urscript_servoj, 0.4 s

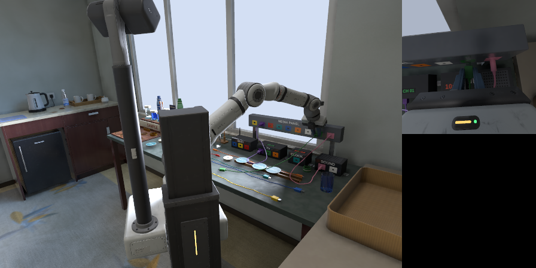R joints 75 52 56 14 41 -25, 298 -781 182, 28 -45 -85, -85 -52 0, 19. Torso joints 430. Base. Camera -815 88 615, 93 -19 -30, -22 -97 -6
servoj([1.3172, 0.9140, 0.9838, 0.2386, 0.7179, -0.4303])
rq_move(212)
set_torso([0.430])
set_base([0.000, 0.000, 0.0000])

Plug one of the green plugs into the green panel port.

servoj([1.3102, 0.9709, 0.8812, 0.2256, 0.7484, -0.4126])
rq_move(233)
